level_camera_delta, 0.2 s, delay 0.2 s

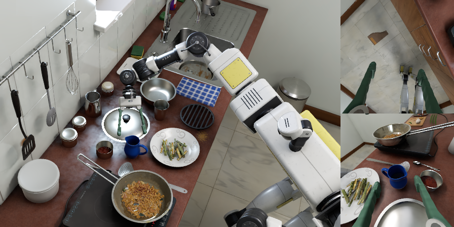R -16 1357 1193, 15 61 -77, -98 0 -19, 101. L 328 1266 499, 5 100 2, -40 0 91, 124. Camera 2298, 8 71 70, 99 -12 0

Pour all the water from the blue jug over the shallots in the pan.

R503545472500501501497 L500500500
